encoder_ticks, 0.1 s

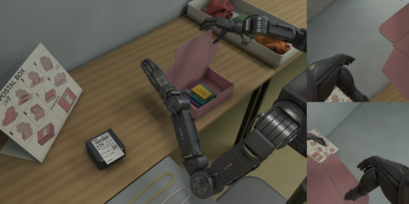R joints 60 42 -52 122 30 -54 45, 562 -51 316, 55 33 -77, 66 40 64, 72, tips 13 -3 105, 17 81 106, 3 82 105, -11 82 102, -23 81 89. L joints 11 30 -9 117 0 -29 34, 600 229 227, 83 -13 -53, -54 3 -84, 81, tips 12 25 95, 17 -104 97, 3 -104 96, -11 -105 93, -24 -100 76. Torso joints 697. Base. Camera -98 827 1076, 51 -44 -74, -65 -76 1
2736,2529,1453,3440,2389,1431,2563,72,13,-3,105,17,81,106,3,82,105,-11,82,102,-23,81,89,2175,2389,1942,3380,2047,1718,2431,81,12,25,95,17,-104,97,3,-104,96,-11,-105,93,-24,-100,76,697,0,0,2048

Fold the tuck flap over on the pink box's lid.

2694,2524,1459,3445,2302,1434,2596,72,13,-4,105,17,82,105,3,83,106,-11,82,102,-23,82,89,2174,2375,1944,3377,2032,1720,2427,81,12,26,95,18,-106,94,3,-104,96,-11,-105,93,-25,-101,75,697,0,0,2048
